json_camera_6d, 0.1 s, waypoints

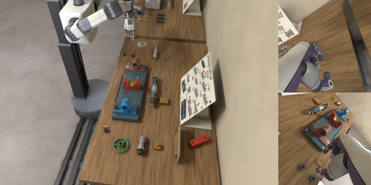R -52 -421 1691, 0 68 74, 11 73 -67, 25, tips 15 19 124, 15 75 126, 6 43 74, -10 40 66, -22 39 60. L -3 -658 1980, 0 68 73, -98 15 -14, 19, tips 17 -23 107, 17 -71 108, 6 -43 75, -10 -40 66, -21 -39 59. Base. Camera 1145, 0 -68 -74
{"right": {"position": [-0.052, -0.421, 1.691], "rotation": [0.993, -0.085, 0.076, 0.114, 0.731, -0.673], "gripper": 0.025, "thumb": [0.015, 0.019, 0.124], "index": [0.015, 0.075, 0.126], "middle": [0.006, 0.043, 0.074], "ring": [-0.010, 0.040, 0.066], "little": [-0.022, 0.039, 0.060]}, "left": {"position": [-0.003, -0.658, 1.980], "rotation": [0.207, 0.717, -0.666, -0.978, 0.150, -0.143], "gripper": 0.019, "thumb": [0.017, -0.023, 0.107], "index": [0.017, -0.071, 0.108], "middle": [0.006, -0.043, 0.075], "ring": [-0.010, -0.040, 0.066], "little": [-0.021, -0.039, 0.059]}, "base": [0.000, 0.000, 0.000]}

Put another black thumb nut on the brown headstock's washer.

{"right": {"position": [-0.052, -0.386, 1.729], "rotation": [0.993, -0.084, 0.077, 0.115, 0.731, -0.673], "gripper": 0.025, "thumb": [0.014, 0.019, 0.124], "index": [0.014, 0.075, 0.126], "middle": [0.006, 0.043, 0.073], "ring": [-0.010, 0.040, 0.065], "little": [-0.021, 0.039, 0.060]}, "left": {"position": [-0.003, -0.657, 1.980], "rotation": [0.216, 0.716, -0.664, -0.976, 0.156, -0.150], "gripper": 0.020, "thumb": [0.017, -0.023, 0.107], "index": [0.017, -0.071, 0.108], "middle": [0.006, -0.043, 0.073], "ring": [-0.010, -0.040, 0.065], "little": [-0.021, -0.039, 0.059]}, "base": [0.000, 0.000, 0.000]}
